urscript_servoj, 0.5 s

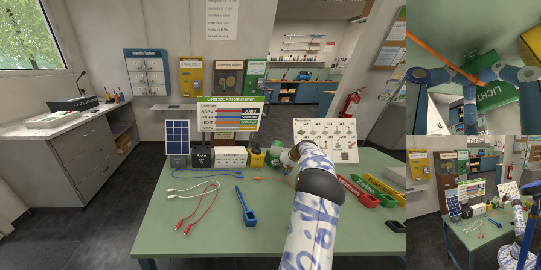R joints 33 42 -1 63 26 48 -75, 680 -317 801, 56 0 -83, 72 48 50, 7, tips 0 -11 130, 13 7 133, -8 -1 130. Torso joints 272. Base. Camera 31 150 1327, 90 -1 -44, -1 -100 0
servoj([0.5756, 0.7367, -0.0182, 1.0969, 0.4498, 0.8428, -1.3103])
rq_move(243)
set_thumb([0.000, -0.011, 0.130])
set_index([0.013, 0.007, 0.133])
set_middle([-0.008, -0.001, 0.130])
set_torso([0.272])
set_base([0.000, 0.000, 0.0000])

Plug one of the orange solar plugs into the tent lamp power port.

servoj([0.5802, 0.7556, 0.0003, 1.0808, 0.4691, 0.8094, -1.3245])
rq_move(255)
set_thumb([0.000, -0.003, 0.125])
set_index([-0.003, -0.001, 0.122])
set_middle([0.004, -0.002, 0.122])
set_base([0.000, 0.000, -0.0008])
